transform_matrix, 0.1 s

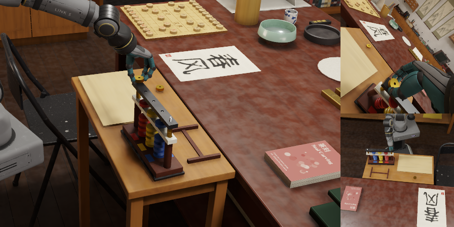R 438 -179 190, -1 1 -100, 98 -22 -1, 21, tips 12 23 104, 20 55 105, 5 57 105. Base. Camera -472 -1236 944, 60 60 -53, 74 -67 6
matrix: 0.216 0.976 -0.013 0.438 0.976 -0.216 0.006 -0.179 0.003 -0.014 -1.000 0.190; gripper: 0.021; thumb: 0.012 0.023 0.104; index: 0.020 0.055 0.105; middle: 0.005 0.057 0.105
base: 0.000 0.000 0.000

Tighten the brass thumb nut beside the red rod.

matrix: 0.599 0.801 -0.008 0.439 0.801 -0.599 0.011 -0.181 0.004 -0.013 -1.000 0.192; gripper: 0.006; thumb: 0.014 0.037 0.101; index: 0.019 0.048 0.104; middle: 0.005 0.050 0.102
